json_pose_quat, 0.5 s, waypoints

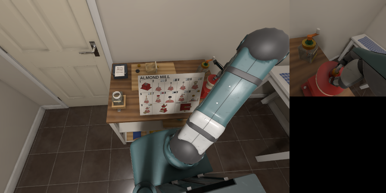R 461 -441 1029, 23 16 -96, 30 -95 -8, 13, tips 15 28 125, 15 67 125, 7 44 65. Base. Head -12 58. Camera 7 159 1702, 51 -10 -85, -20 -98 0
{"arm": {"position": [0.461, -0.441, 1.029], "rotation": [0.061, -0.979, -0.147, -0.127], "gripper": 0.013, "thumb": [0.015, 0.028, 0.125], "index": [0.015, 0.067, 0.125], "middle": [0.007, 0.044, 0.065]}, "base": [0.000, 0.000, 0.000], "head": [-0.202, 1.019]}

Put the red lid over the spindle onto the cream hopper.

{"arm": {"position": [0.461, -0.441, 1.030], "gripper": 0.067, "thumb": [0.016, -0.009, 0.124], "index": [0.016, 0.103, 0.125], "middle": [0.007, 0.044, 0.072]}, "head": [-0.200, 1.020]}
